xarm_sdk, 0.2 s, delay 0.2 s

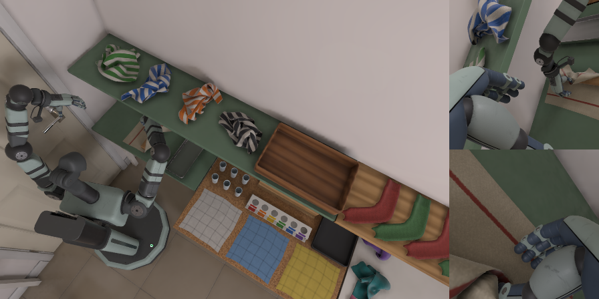R 556 -76 42, -6 -16 -99, 35 92 -17, 37, tips 12 12 104, 18 62 106, 3 62 105, -10 62 102. L 347 104 462, 6 5 -100, -66 76 0, 81, tips 13 10 103, 18 -89 104, 3 -90 105, -11 -90 102. Base. Camera -144 -602 1431, 42 3 -91, 19 -98 6
right.set_servo_cartesian([556.0, -76.4, 42.2, -170.3, 0.2, 159.0])
right.set_gripper_position(393)
right.move_thumb(12.5, 11.8, 104.1)
right.move_index(17.7, 61.8, 105.6)
right.move_middle(3.4, 61.7, 105.4)
right.move_ring(-10.4, 61.9, 102.3)
left.set_servo_cartesian([347.3, 104.0, 461.9, -179.8, 4.5, -139.0])
left.set_gripper_position(850)
left.move_thumb(12.6, 10.3, 103.3)
left.move_index(17.7, -89.0, 104.3)
left.move_middle(3.4, -89.5, 105.3)
left.move_ring(-10.5, -90.1, 102.1)
base.move(0.0, 0.0, 0.0)

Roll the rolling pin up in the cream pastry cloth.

right.set_servo_cartesian([557.3, -73.5, 41.2, -170.4, 0.2, 158.9])
right.set_gripper_position(388)
right.move_thumb(12.4, 12.5, 104.1)
right.move_index(17.4, 61.7, 105.6)
right.move_middle(3.6, 62.4, 105.3)
right.move_ring(-10.5, 62.1, 102.0)
left.set_servo_cartesian([347.2, 103.9, 461.9, -179.8, 4.4, -139.0])
base.move(0.0, -0.2, 0.0)
